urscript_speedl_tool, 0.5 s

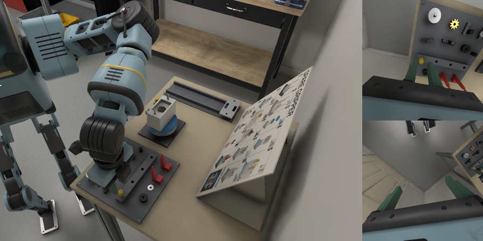R -496 368 273, 0 100 0, 88 0 47, 110. L -151 624 337, -1 100 1, 48 0 88, 25. Base. Camera 1554, 2 74 68, 100 -3 0

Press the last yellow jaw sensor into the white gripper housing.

speedl(in_tool([0.000, 0.000, 0.000, 0.00, 0.00, 0.00]), a=5) # right
rq_move(0) # right
speedl(in_tool([-0.001, -0.002, 0.018, 0.00, 0.00, 0.00]), a=5) # left
rq_move(197) # left
set_base([0.000, 0.000, 0.000])
